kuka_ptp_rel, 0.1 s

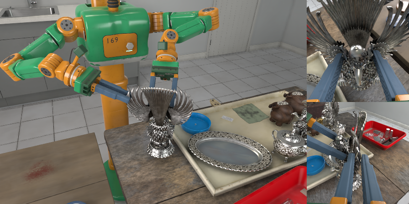R joints 39 60 -35 116 -87 37 -15, 448 -72 247, 54 78 -31, 80 -59 -10, 11. L joints 105 41 -107 123 -134 50 71, 462 28 207, 67 -40 -62, -52 -85 -1, 53. Torso joints 792. Camera 975 -211 574, -78 33 -54, 38 93 1

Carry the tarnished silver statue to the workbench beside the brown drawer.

R: PTP_REL {A1 -1.80, A2 0.22, A3 0.19, A4 -0.48, A5 1.09, A6 -1.00, A7 -2.42}
R: GRIP(8.4)
L: PTP_REL {A1 -1.89, A2 -0.40, A3 0.33, A4 -0.15, A5 -1.96, A6 0.44, A7 0.64}
L: GRIP(43.2)
